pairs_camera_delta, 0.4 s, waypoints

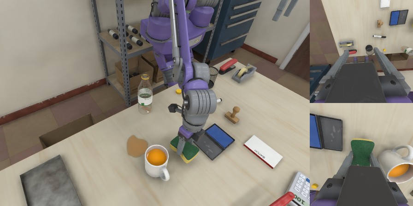R 111 163 647, -5 69 72, -75 45 -49, 48. L 473 -328 650, -5 69 72, -79 41 -45, 80. Camera 632, 5 -69 -72

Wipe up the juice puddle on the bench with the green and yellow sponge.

R: position x=-9 y=-14 z=+13 rotation rx=+0.2 ry=-0.1 rz=-0.5 grip=-1 | L: position x=+0 y=+0 z=+0
